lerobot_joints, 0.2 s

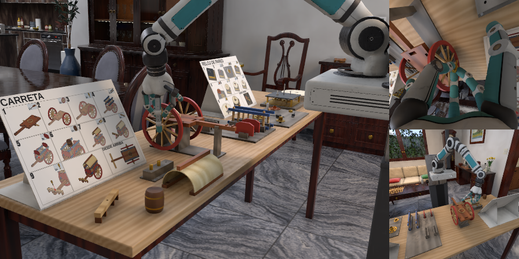R joints -24 47 86 -23 53 28, 639 168 961, 8 -31 -95, 98 19 2, 5, tips 0 -10 146, 90 -29 144, 6 10 145, -6 8 146, -100 -32 140. Torso joints 764. Base. Camera -82 1272 1276, 46 -85 -27, -88 -48 3
{"j1.pos": -23.6, "j2.pos": 46.7, "j3.pos": 85.7, "j4.pos": -23.1, "j5.pos": 53.0, "j6.pos": 27.9, "grip.pos": 3, "thumb_x.pos": 0.0, "thumb_y.pos": -10.0, "thumb_z.pos": 146.0, "index_x.pos": 90.3, "index_y.pos": -29.4, "index_z.pos": 144.2, "middle_x.pos": 6.4, "middle_y.pos": 9.6, "middle_z.pos": 145.5, "ring_x.pos": -6.0, "ring_y.pos": 8.5, "ring_z.pos": 145.8, "little_x.pos": -100.4, "little_y.pos": -32.5, "little_z.pos": 139.7, "t1.pos": 764.2, "forward.pos": 0.0, "left.pos": 0.0, "turn_left.pos": 0.0}

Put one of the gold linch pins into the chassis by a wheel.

{"j1.pos": -20.6, "j2.pos": 47.9, "j3.pos": 85.1, "j4.pos": -25.6, "j5.pos": 49.4, "j6.pos": 21.6, "grip.pos": 2, "thumb_x.pos": 0.0, "thumb_y.pos": 11.8, "thumb_z.pos": 130.5, "index_x.pos": 89.7, "index_y.pos": -28.8, "index_z.pos": 144.8, "middle_x.pos": -4.6, "middle_y.pos": -7.3, "middle_z.pos": 132.5, "ring_x.pos": 5.2, "ring_y.pos": -7.1, "ring_z.pos": 133.4, "little_x.pos": -100.2, "little_y.pos": -32.4, "little_z.pos": 140.1, "t1.pos": 764.2, "forward.pos": 0.0, "left.pos": 0.0, "turn_left.pos": 0.0}
